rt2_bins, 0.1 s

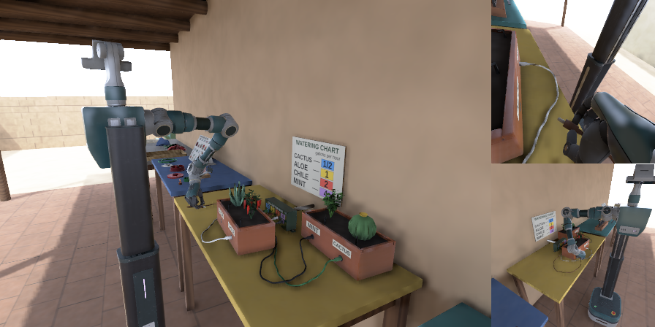R 116 -357 81, -29 -21 -93, -59 80 0, 2, tips 18 34 106, 18 58 107, 7 45 63, -10 43 56, -22 41 51. Base. Camera -1113 142 626, 82 -52 -23, -54 -84 -1

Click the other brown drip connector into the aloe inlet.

0 120 130 126 128 128 142 255 128 128 128 128 128 128 128 128 128 128 128 128 128 128 128 128 128 128
